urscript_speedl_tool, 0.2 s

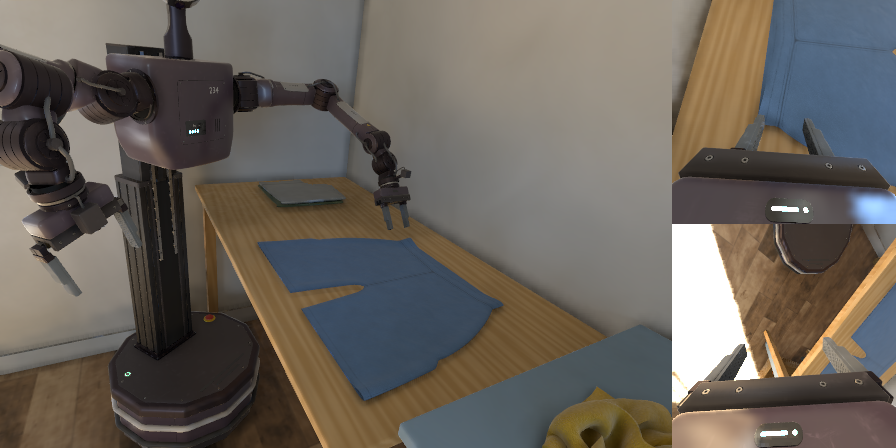R -348 335 551, 21 95 22, 39 -29 88, 110. L 244 464 1137, 27 82 -51, -89 0 -47, 55. Base. Camera 528, 4 39 92, 100 -9 0

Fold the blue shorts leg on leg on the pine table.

speedl(in_tool([-0.048, 0.111, 0.153, -0.48, -0.16, -0.28]), a=5) # right
rq_move(0) # right
speedl(in_tool([0.000, 0.000, 0.000, 0.00, 0.00, 0.00]), a=5) # left
rq_move(127) # left
set_base([0.000, 0.000, 0.00])
